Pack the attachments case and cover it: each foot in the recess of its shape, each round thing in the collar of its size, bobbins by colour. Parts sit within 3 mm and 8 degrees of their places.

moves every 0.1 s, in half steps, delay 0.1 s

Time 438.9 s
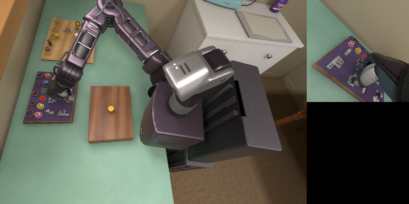C561 R442665324516599505402516492010t513523605i513556606m505537563r492534555l482533550e484596384

hold
R500502500t500505500i500494500
R500502500497500500500
Rt500505500i500494500
R500500497t500505500i501494500
Rt500505500i501494500
Rt500502499i501496499
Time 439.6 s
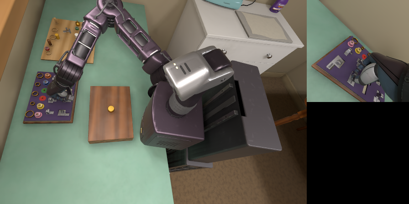C561 R442665324516599503402516492001t513529605i513549607m505537563r492534555l482533550e484597384

Rt501504498i501495498m500500499r500500499l501500499
R502498499m501500498r500500498l501500498
R502490499501500502500i500498499m501500497
R502482499501500504500t501505499i500498499l500500498
R503480498497498512500
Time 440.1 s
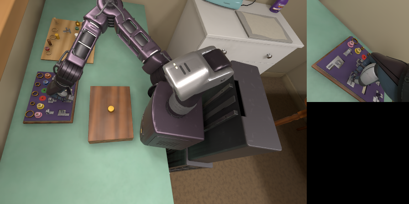C561 R442664324515599504402515492001t513527605i514546606m506537560r492534553l482533548e484596384

R504482499494498519500
R506490498495498521500
R504498499497498517500
R503506498498500511500
R502508499
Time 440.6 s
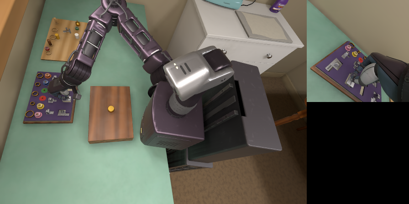C561 R442662324501600500401501490002t513527605i514545606m506537560r492534553l482533548e487597388

hold
R502502499
hold
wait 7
R499500498502502499500
R498500497
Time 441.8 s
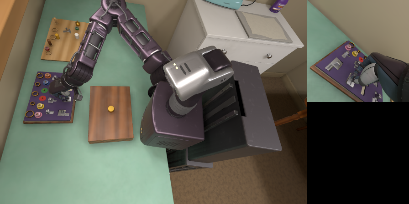C561 R442663324500600500400500490002t513527605i514545606m506537560r492534553l482533548e487598388

R498500497502502499500
R499502498
hold
R502502499
R502502499
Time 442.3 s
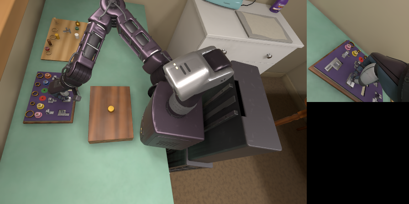C561 R442664324501600501400501492002t513527605i514545606m506537560r492534553l482533548e486598387

R502504499
R500504497
R500504497
hold
R502502499
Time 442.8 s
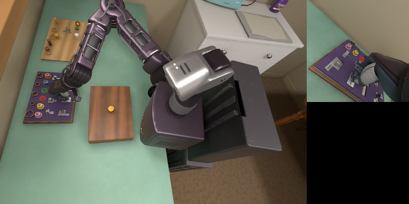C561 R442665324501600501400501492002t513527605i514545606m506537560r492534553l482533548e486599387

hold
hold
hold
R503494498
R503490498
R502488499
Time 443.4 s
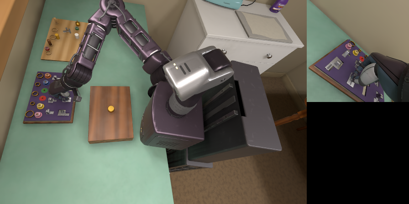C561 R442664324501600501400501492002t513527605i514545606m506537560r492534553l482533548e486599387

R500492497
R500494497499500498500
hold
R502498499
hold
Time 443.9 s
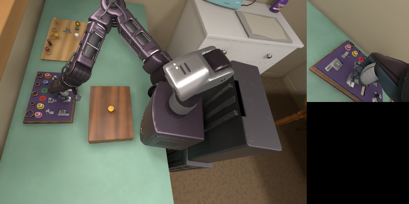C561 R442663324502600500400502492002t513527605i514545606m506537560r492534553l482533548e486598388

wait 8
R502500499
R502500499501502502500
hold
R503502498
hold
R500502497
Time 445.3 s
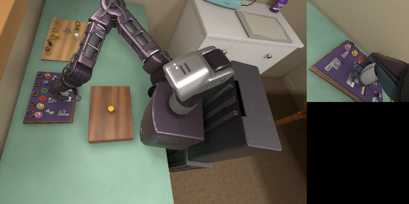C561 R442663324501600501400501493002t513527605i514545606m506537560r492534553l482533548e486598388

R499502498
R500504497
R502504499
R502504499
R502504499
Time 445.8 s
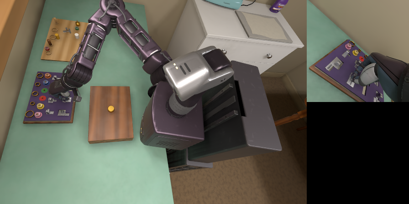C561 R442664324501600501400501493002t513527605i514545606m506537560r492534553l482533548e486599387

hold
hold
hold
hold
R500494497
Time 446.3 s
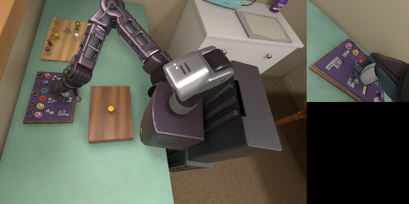C561 R442665324501600501400501493002t513527605i514545606m506537560r492534553l482533548e486600388

R500490497
R502490499500500503500
R502490499499498508500
R502494499498498511500
R502498499499500508500
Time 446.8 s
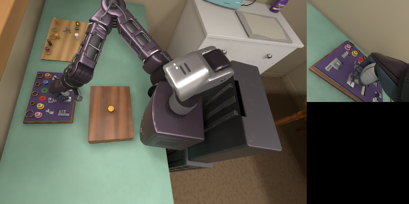C561 R442663324498600500400498492002t513527605i514545606m506537560r492534553l482533548e486599388

R503500498499500506500
hold
hold
hold
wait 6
R499498498501500494500
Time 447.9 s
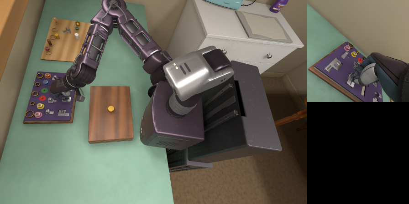C561 R442663324494600499401494492002t513527605i514545606m506537560r492534553l482533548e487600389

R496498498503502490500
R496500498
R500502497
R502502499
R502502499
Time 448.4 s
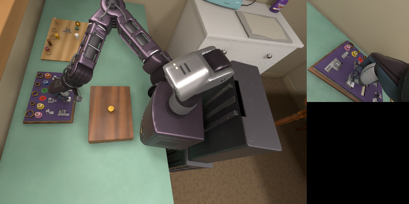C561 R442663324499600501400499492002t513527605i514545606m506537560r492534553l482533548e486599388

R502502499
R500504497
R500504497
R502506499
R502504499
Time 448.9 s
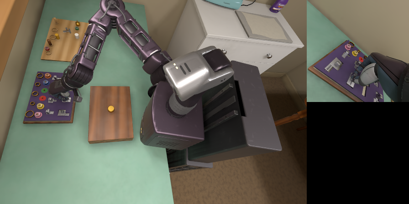C561 R442664324498600501400499492002t513527605i514545606m506537560r492534553l482533548e486600388

hold
hold
hold
hold
R500496497
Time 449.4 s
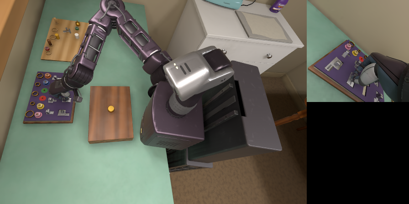C561 R442665324498600501400499493002t513527605i514545606m506537560r492534553l482533548e486600388

R500492497502500499500
R500490497504500499500e498486494
R502492496508500501500e493482487
R502494496511500502500
R504496495512498503500
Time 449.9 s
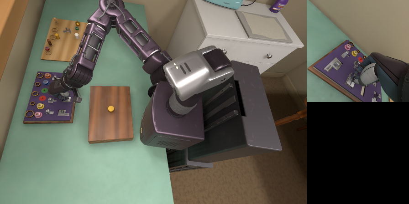C561 R442663324498600504400499492002t513527605i514545606m506537560r492534553l482533548e485598387

R502498496514500502500
R502500496511500502500
R500500497508500501500
hold
R502498499
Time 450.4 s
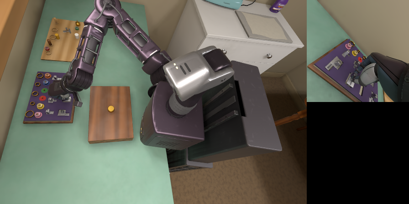C561 R442663324497599513400498492002t513527605i514545606m506537560r492534553l482533548e483596383

hold
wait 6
R502500499494500499500
R501500502489500498500
R501500502486500498500
R501500502487500499500
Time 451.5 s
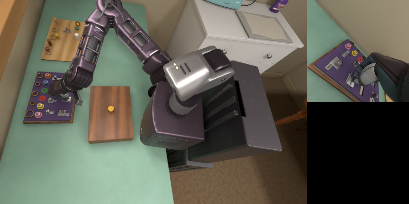C561 R442663324498600508400498492002t513527605i514545606m506537560r492534553l482533548e484597384

R502500499492500499500
R502502499
hold
R502502499
R502502499
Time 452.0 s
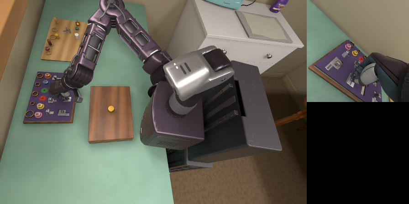C561 R442664324498600503400499492002t513527605i514545606m506537560r492534553l482533548e485598387

R502504499
R500504497
R500504497
hold
R502502499
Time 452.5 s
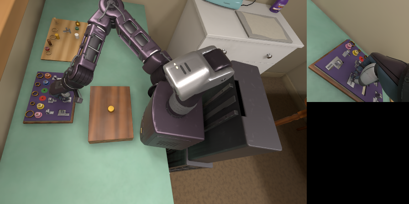C561 R442665324498600503400499492002t513527605i514545606m506537560r492534553l482533548e485599387

hold
hold
hold
hold
R500500497500502500500
